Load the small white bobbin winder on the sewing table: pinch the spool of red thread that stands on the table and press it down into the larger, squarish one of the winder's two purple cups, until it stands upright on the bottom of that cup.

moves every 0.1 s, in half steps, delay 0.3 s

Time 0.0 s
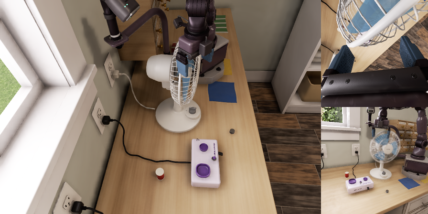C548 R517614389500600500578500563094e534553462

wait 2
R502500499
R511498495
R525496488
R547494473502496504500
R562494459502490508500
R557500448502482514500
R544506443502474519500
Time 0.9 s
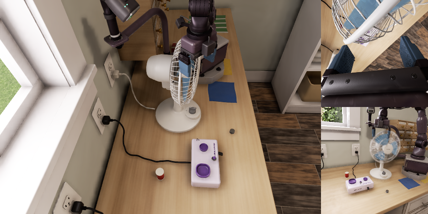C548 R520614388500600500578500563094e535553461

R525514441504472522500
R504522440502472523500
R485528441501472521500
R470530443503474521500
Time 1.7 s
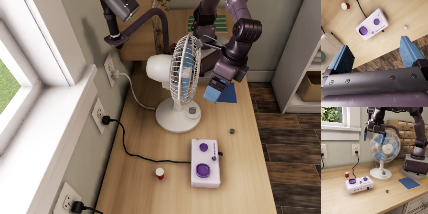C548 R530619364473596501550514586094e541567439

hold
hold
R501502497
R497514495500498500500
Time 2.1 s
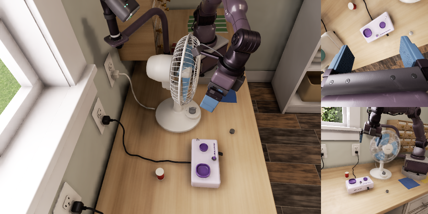C548 R527622361469595499544515588094e541569436

R493536490502494499500
R487562482504490498500e507524477
R481586478506486499500e516536468
R474604475505482502500e518546463
R465616474504478503500e518556460
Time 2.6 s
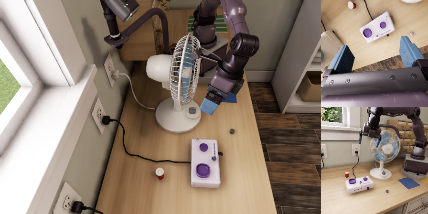C548 R526626360469595499543515589094e540571435

R456624477503476507500e523564460
R446626480502472514500e526572461
R436620482501468520500e530578466
R430606483499464525500e534580470
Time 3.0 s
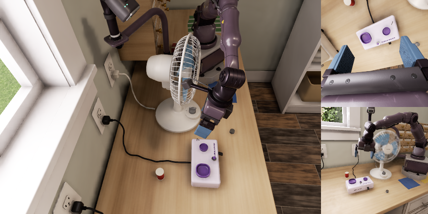C548 R521648354469595499530511595094e544581427

R426588485498462532500e536582478
R428566484498460537500e534582484
R432544479497460539500e533580491
R442526477498460541500e531576496
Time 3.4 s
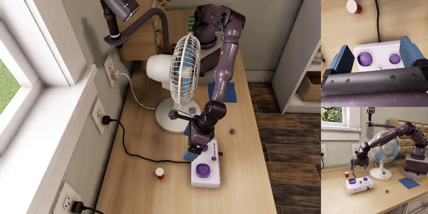C548 R507674350457590491505512599094e550598419

R455510475499462540500e527568500
R467498474499466536500e524558504
R478492477499472529500e518546505
R489492481500478522500e513534505
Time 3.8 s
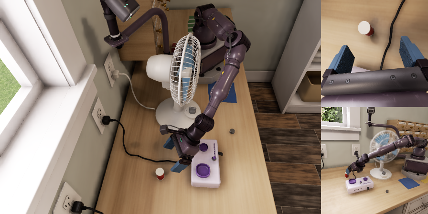C548 R492685346438574474472510595094e557616417

R494494487501486515500
R499496494500494509500
R500500500499498503500
hold
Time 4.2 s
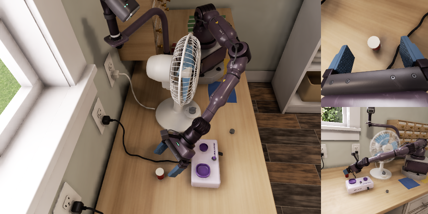C548 R487684341430559459451502587094e561626417

hold
R497500499
R494506496
R488514494
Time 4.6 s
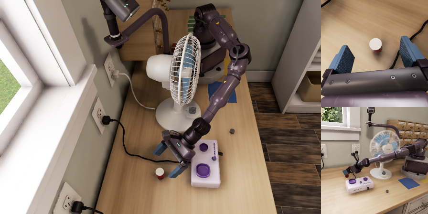C548 R487684340429556457448500585094e562628418

R481524487
R473534482
R472534484
R476528487500500500474
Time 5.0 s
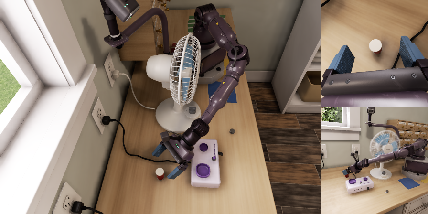C548 R485685339429556457448500585094e560629417

R484520490
R491514495
hold
hold
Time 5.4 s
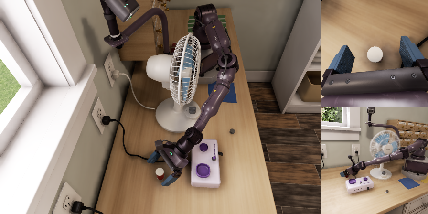C548 R480692336429556457448500585090e551637416

R499500498500500500460
R499500498500500500460
R500500500500500500460
R500500500500500500470
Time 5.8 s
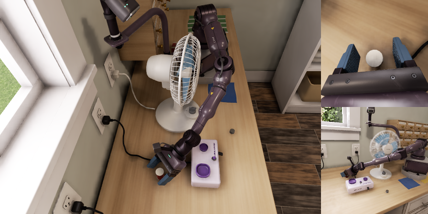C548 R479694335429556457448500585068e548638416

hold
hold
R500490500
R501476502
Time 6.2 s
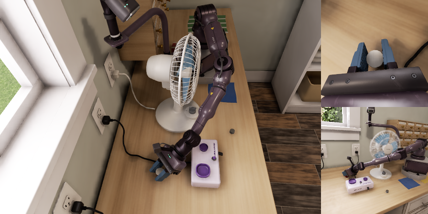C548 R478694335429556457448500585029e548638416

R504456500
R511440499
R529430500
R552430497
R573446496e560470513
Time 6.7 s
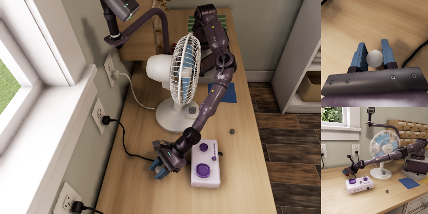C548 R479688335429556457448500585029e550634416

R588466498e564490518
R592484498
R589492497
R574500498
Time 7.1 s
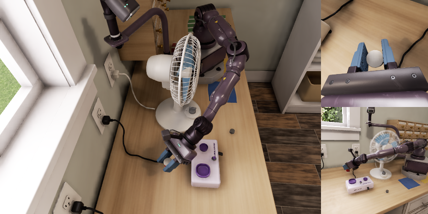C548 R490674335429556457448500585029e560624417

R559506498
R539510499
R523508498
R511504499
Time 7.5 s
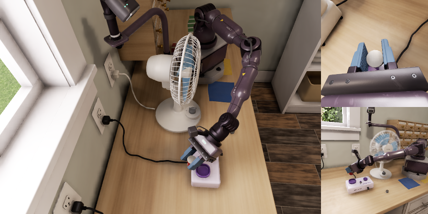C548 R510672334429556457448500585029e573624422

hold
hold
R499500498
hold
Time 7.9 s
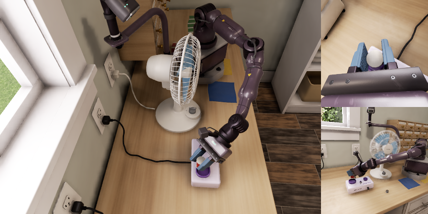C548 R515673334429556457448500585029e574626423

hold
R505504497
R513508496
R513514496
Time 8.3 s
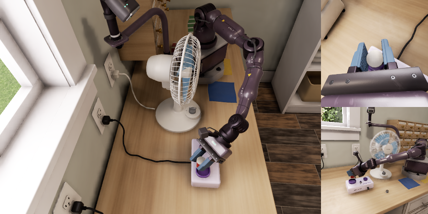C548 R515674334429556457448500585029e574626423

R509520496
R504522498
R502522499
R500520500
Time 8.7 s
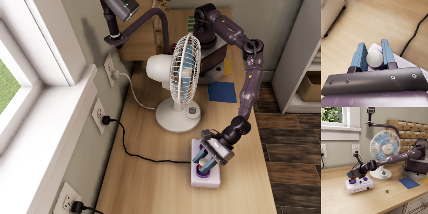C548 R517676333429556457448500585029e574627423

R500516500
hold
hold
R500504500500500500518
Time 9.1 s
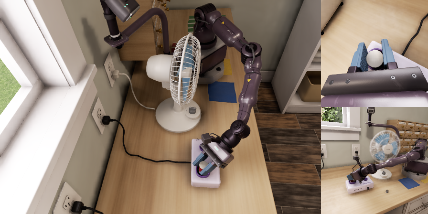C548 R517680333429556457448500585029e573630423

R500500500
R503490501
R505482502500500500521
R510468506
R516452510500500500527e527472514
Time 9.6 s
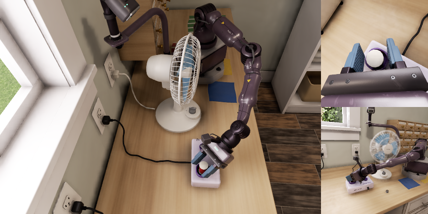C548 R517680333429556457448500585047e573631423

R528442517
R537438522
R537444522
R531456518
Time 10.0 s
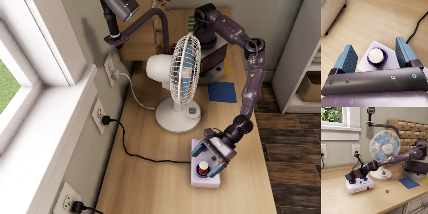C548 R519673334429556457448500585089e577626424

R522470514
R513482509
R506492504
hold
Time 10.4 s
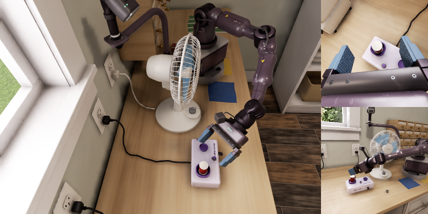C548 R528661339430556456448500585094e586616430

hold
hold
hold
hold
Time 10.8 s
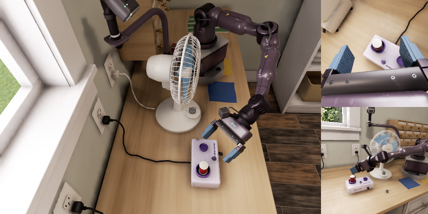C548 R529659340429556457448500585094e586616431

hold
hold
hold
hold
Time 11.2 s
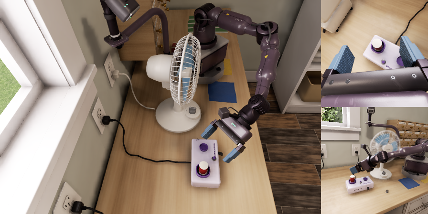C548 R529659340429556457448500585094e586616431

hold
hold
hold
hold
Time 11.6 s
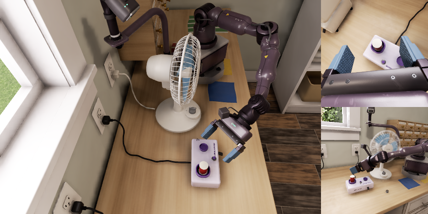C548 R529659340429556457448500585094e586616431

done
